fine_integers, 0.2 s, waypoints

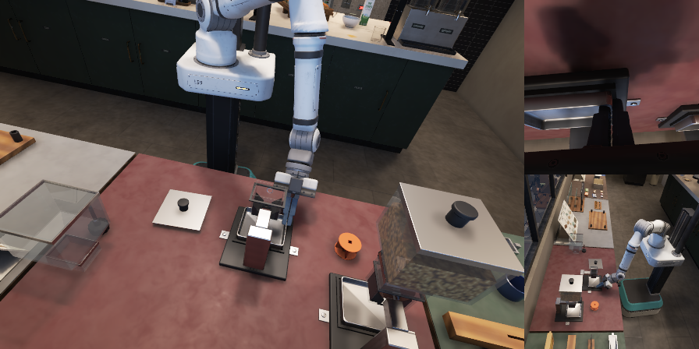R 612 293 34, 69 -9 -72, 13 99 0, 2. Camera 1063 185 577, -75 4 -66, -6 99 12
61169,29296,3411,1541,23672,-661,202

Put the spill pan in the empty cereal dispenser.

61285,29184,3174,1539,23655,-681,1402
